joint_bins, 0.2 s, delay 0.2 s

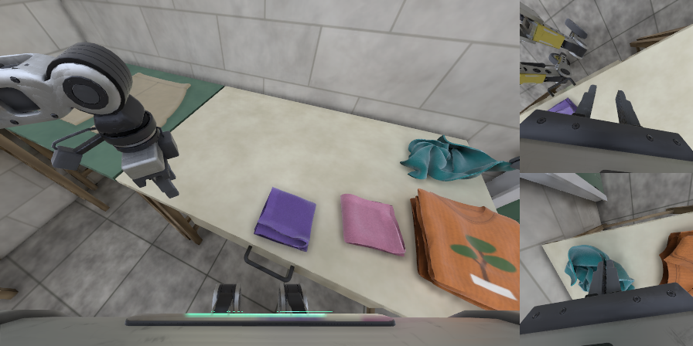R joints 84 82 -86 59 91 -74 -89, 411 -666 903, 21 -9 -97, -89 40 -23, 3. L joints 94 57 -89 132 95 -91 9, 321 188 937, -1 -1 -100, 91 42 -1, 36. Torso joints 371. Base. Head 0 52. Camera 115 0 1237, 62 0 -79, 0 -100 0

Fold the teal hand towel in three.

128 128 128 128 128 128 128 5 128 128 128 128 128 128 128 84 128 128 128 128 128 128
